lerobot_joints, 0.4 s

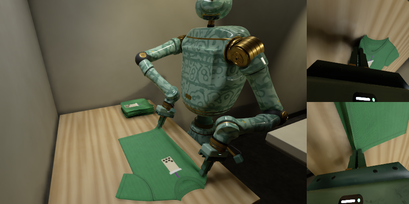R joints 83 1 -132 110 -164 83 17, 328 -10 31, 39 2 -92, 92 3 39, 4. L joints -23 23 14 123 52 -89 -61, 315 379 31, 40 1 -92, 92 3 40, 4. Torso joints 394. Base. Camera 694 754 560, -36 -84 -40, -92 39 0
{"right_j1.pos": 83.1, "right_j2.pos": 0.7, "right_j3.pos": -132.0, "right_j4.pos": 109.9, "right_j5.pos": -164.2, "right_j6.pos": 82.6, "right_j7.pos": 16.8, "right_grip.pos": 3, "left_j1.pos": -22.8, "left_j2.pos": 22.8, "left_j3.pos": 14.3, "left_j4.pos": 122.7, "left_j5.pos": 51.9, "left_j6.pos": -88.6, "left_j7.pos": -60.9, "left_grip.pos": 4, "t1.pos": 394.1, "forward.pos": 0.0, "left.pos": 0.0, "turn_left.pos": 0.0}

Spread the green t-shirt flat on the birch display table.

{"right_j1.pos": 83.3, "right_j2.pos": -0.4, "right_j3.pos": -132.9, "right_j4.pos": 109.5, "right_j5.pos": -164.1, "right_j6.pos": 82.4, "right_j7.pos": 18.0, "right_grip.pos": 0, "left_j1.pos": -23.7, "left_j2.pos": 22.4, "left_j3.pos": 14.3, "left_j4.pos": 122.6, "left_j5.pos": 50.8, "left_j6.pos": -87.1, "left_j7.pos": -61.9, "left_grip.pos": 5, "t1.pos": 394.7, "forward.pos": 0.0, "left.pos": 0.0, "turn_left.pos": 0.0}
